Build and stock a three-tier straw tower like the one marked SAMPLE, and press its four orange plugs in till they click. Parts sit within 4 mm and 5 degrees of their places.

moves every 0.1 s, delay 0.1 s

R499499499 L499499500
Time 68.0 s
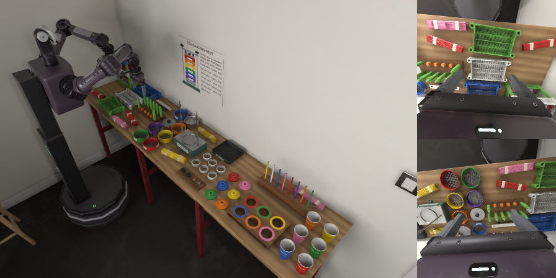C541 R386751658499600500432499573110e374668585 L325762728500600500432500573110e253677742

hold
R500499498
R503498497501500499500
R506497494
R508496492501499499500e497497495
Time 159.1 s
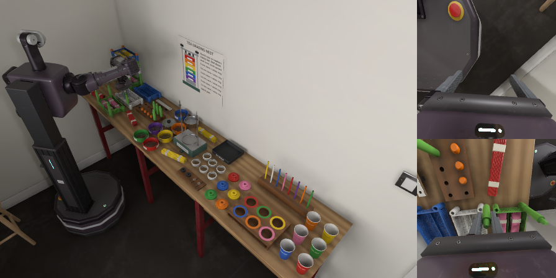C541 R342796708500600500424500435019e382702649 L190928639500600500402500520110e186783647

R476503500
R487504500
R495506499
hold
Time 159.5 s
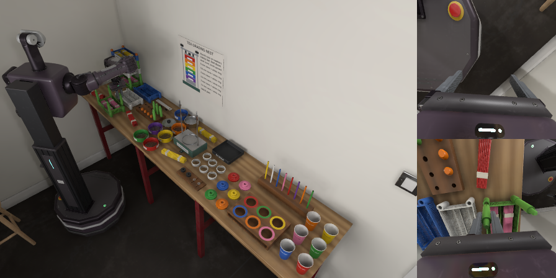C541 R333797708500600500423500436019e378702655 L190928639500600500402500520110e186783647

hold
hold
hold
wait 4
R500505500
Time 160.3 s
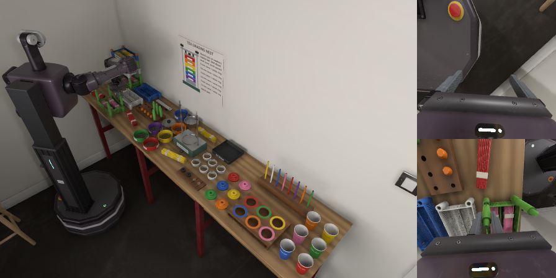C541 R333798708500600500423500436019e378703655 L190928639500600500402500520110e186783647

R499510500
R499511499
R500510499
R500510499
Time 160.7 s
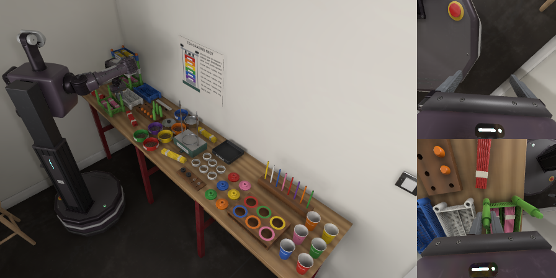C541 R333802708500600500423500436019e377704656 L190928639500600500402500520110e186783647

R499509499
R499506499
hold
hold
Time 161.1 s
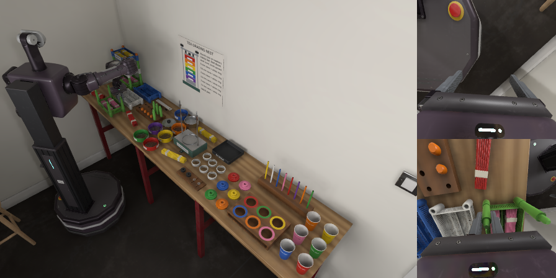C541 R333806708500600500423500436019e377706657 L190928639500600500402500520110e186783647

R500499499500500500510
hold
hold
hold
R500498499
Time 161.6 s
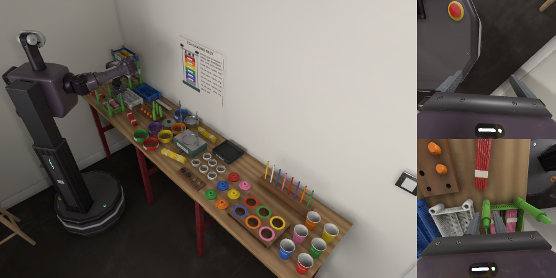C541 R333805708500600500423500436029e377706657 L190928639500600500402500520110e186783647

R500492499
R500483499
R503471499e500482496
R508464499e501473492
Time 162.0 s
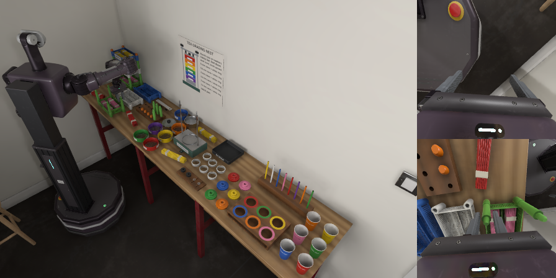C541 R333802708500600500423500436029e377705656 L190928639500600500402500520110e186783647

R521468501500499500500
R535480501500497500495
R545496502500496500500
R548509503500496500500
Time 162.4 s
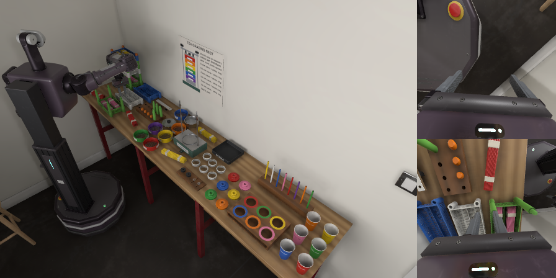C541 R342789709500600500425500434029e380697650 L190928639500600500402500520110e187783646

R545517502500497499500e505505492
R540520501500497499500
R532517501
R524515500500499500500
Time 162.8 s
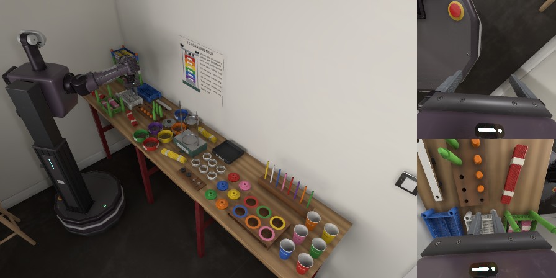C541 R362796711500600500428500430024e383699645 L191928639500600500402500520110e186783647

R516510501500499500500
R509506500
R503502499
R500500499
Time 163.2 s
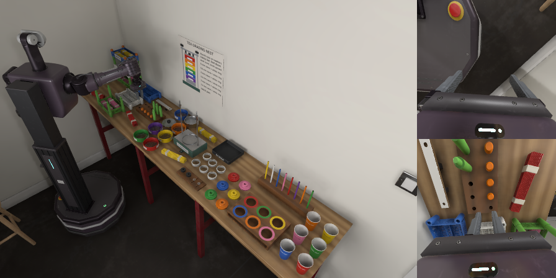C541 R370801711500600500429499429024e384702645 L191928639500600500402500520110e186783647

hold
hold
B500501500
B504507499
B512519497
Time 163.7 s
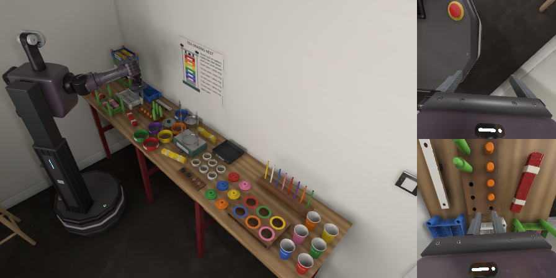C541 R370801711500600500429500429024e384702645 L190928639500600500402500520110e186783647

B521532495
R495499503500499499500 B526542494
R496499503 B529547494
B529546494
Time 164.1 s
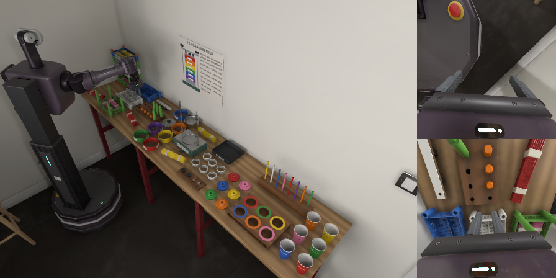C541 R361801720500600500429500430024e374702654 L181928650500600500402500521110e177783658

B526541494
B520532495
B512519497
hold
